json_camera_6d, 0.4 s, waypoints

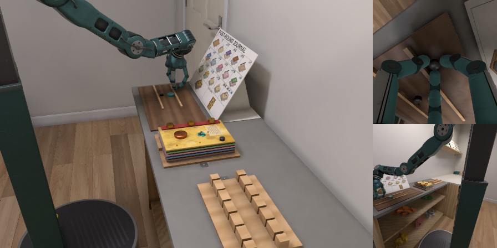R -47 -184 1560, 1 87 49, 69 35 -63, 20, tips 0 -19 152, 16 9 152, -16 9 152. Base. Camera 630, 0 -87 -49
{"arm": {"position": [-0.047, -0.184, 1.560], "rotation": [0.721, -0.346, 0.600, 0.693, 0.352, -0.629], "gripper": 0.020, "thumb": [0.000, -0.019, 0.152], "index": [0.016, 0.009, 0.152], "middle": [-0.016, 0.009, 0.152]}, "base": [0.000, 0.000, 0.000]}

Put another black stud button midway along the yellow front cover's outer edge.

{"arm": {"position": [-0.047, -0.184, 1.560], "rotation": [0.721, -0.346, 0.600, 0.693, 0.353, -0.629], "gripper": 0.001, "thumb": [0.000, -0.014, 0.151], "index": [0.011, 0.007, 0.150], "middle": [-0.011, 0.006, 0.151]}, "base": [0.000, 0.000, 0.000]}
